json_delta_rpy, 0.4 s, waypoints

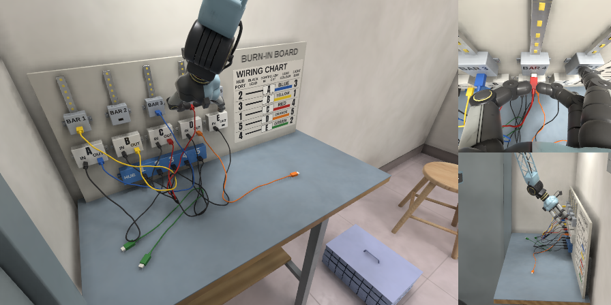R 851 320 262, 74 10 -67, 17 -98 4, 7, tips 0 -17 159, 30 92 177, 0 13 161, -30 89 178. Camera 146 393 505, 83 -22 -51, -27 -96 -3

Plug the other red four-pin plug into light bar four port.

{"arm": {"position": {"x": 6.5, "y": 2.6, "z": 0.5}, "rotation": {"roll": 0.1, "pitch": 0.4, "yaw": -0.4}, "grip": 0.00, "thumb": {"thumb_x": 0.0, "thumb_y": 18.0, "thumb_z": -12.1}, "index": {"index_x": 0.0, "index_y": 0.9, "index_z": 0.0}, "middle": {"middle_x": 0.0, "middle_y": -25.9, "middle_z": -17.9}, "ring": {"ring_x": 0.0, "ring_y": 3.6, "ring_z": -1.3}}}
